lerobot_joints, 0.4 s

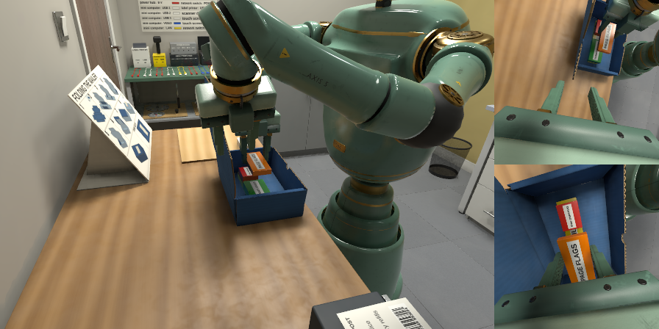R joints 102 2 -100 85 -117 98 149, 460 51 911, 0 -2 -100, -99 12 0, 46. L joints 88 35 -49 66 149 -144 -6, 578 242 1045, -13 -40 -91, -99 13 8, 44. Torso joints 280. Base. Camera 734 696 1258, -32 -82 -47, -93 36 1
{"right_j1.pos": 101.7, "right_j2.pos": 2.1, "right_j3.pos": -99.6, "right_j4.pos": 85.0, "right_j5.pos": -117.2, "right_j6.pos": 98.1, "right_j7.pos": 149.4, "right_grip.pos": 42, "left_j1.pos": 87.7, "left_j2.pos": 34.7, "left_j3.pos": -49.3, "left_j4.pos": 66.2, "left_j5.pos": 149.5, "left_j6.pos": -144.4, "left_j7.pos": -6.1, "left_grip.pos": 40, "t1.pos": 280.3, "forward.pos": 0.0, "left.pos": 0.0, "turn_left.pos": 0.0}

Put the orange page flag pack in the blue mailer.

{"right_j1.pos": 101.3, "right_j2.pos": -1.8, "right_j3.pos": -99.4, "right_j4.pos": 80.2, "right_j5.pos": -117.2, "right_j6.pos": 97.9, "right_j7.pos": 148.6, "right_grip.pos": 33, "left_j1.pos": 87.6, "left_j2.pos": 34.7, "left_j3.pos": -49.3, "left_j4.pos": 66.1, "left_j5.pos": 149.5, "left_j6.pos": -144.4, "left_j7.pos": -6.2, "left_grip.pos": 40, "t1.pos": 280.3, "forward.pos": 0.0, "left.pos": -0.1, "turn_left.pos": 0.0}
